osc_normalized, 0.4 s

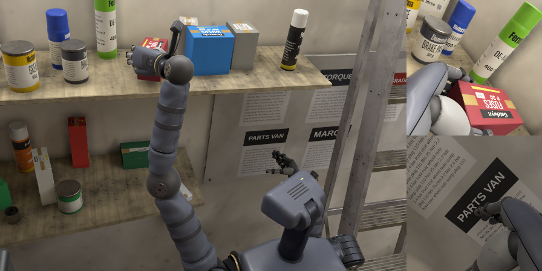R 558 -182 1349, 58 81 1, 81 -58 11, 96, tips 15 -12 123, 21 106 124, 4 106 125, -13 107 122, -28 104 102. L 491 345 1889, 88 -33 -34, -35 -94 0, 64, tips 14 -8 125, 20 -88 127, 3 -87 125, -12 -87 122, -27 -90 109. Camera -565 523 2394, 76 -26 -59, -26 -96 10

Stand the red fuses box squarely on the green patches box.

[0.000, 0.001, 0.000, 0.000, 0.000, 0.000, -1.00, 0.000, 0.000, 0.000, 0.000, 0.000, 0.000, 0.000, 0.000, 0.000, 0.000, 0.000, 0.000, 0.000, 0.000, 0.000, -0.002, -0.007, 0.004, 0.000, 0.000, 0.000, -0.03, 0.009, -0.003, 0.002, 0.000, 0.000, 0.000, 0.000, 0.000, 0.000, 0.000, 0.000, 0.000, 0.000, 0.000, 0.000]
